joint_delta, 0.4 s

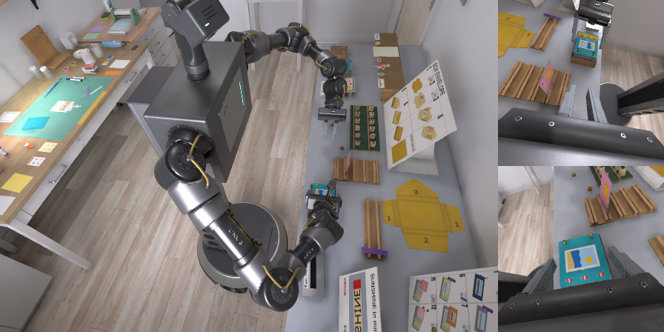R joints 48 32 -77 102 -42 -6 -134, 432 -11 63, -1 77 -64, 100 2 1, 98. L joints 52 61 -71 111 -47 15 -137, 432 223 136, 1 -76 -64, -100 -2 0, 22. Torso joints 808. Base. Camera 397 -610 1018, -24 57 -79, 96 24 -12

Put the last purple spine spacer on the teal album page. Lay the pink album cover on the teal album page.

R529507507524469496541500 B500500500
